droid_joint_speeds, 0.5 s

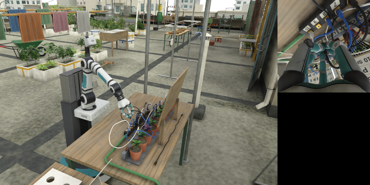R joints 20 -1 113 15 38 -29, 588 -152 144, 52 -2 -85, 85 -1 52, 8, tips 0 -7 139, 10 -3 144, 10 9 143, -11 9 143, -10 -3 144. Torso joints 479. Base. Camera 1235 -1435 983, -37 84 -40, 91 42 3

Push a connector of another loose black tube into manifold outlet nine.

[0.07, -0.07, 0.31, 0.16, -0.21, -0.23, 0.80, 0.000, 0.000, 0.000, 0.000, 0.000, 0.000, 0.000, 0.000, 0.000, 0.000, 0.000, 0.000, 0.000, 0.000, 0.000, 0.000, 0.000, 0.000, 0.000]
